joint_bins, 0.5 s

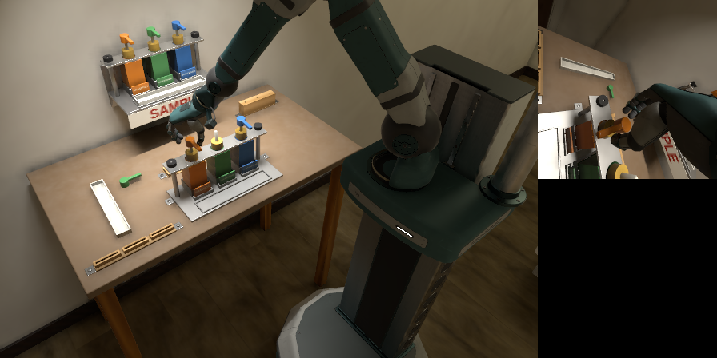R joints 63 30 115 -4 -14, 318 -486 1029, -12 -10 -99, 63 -78 0, 44, tips 15 18 124, 21 76 125, 4 76 125. Torso joints 751. Base. Camera 709 362 1720, -46 -58 -67, -79 61 2

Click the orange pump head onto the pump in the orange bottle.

128 130 127 127 128 100 128 132 128 128 125 128 128 124 128 128 128 128 128
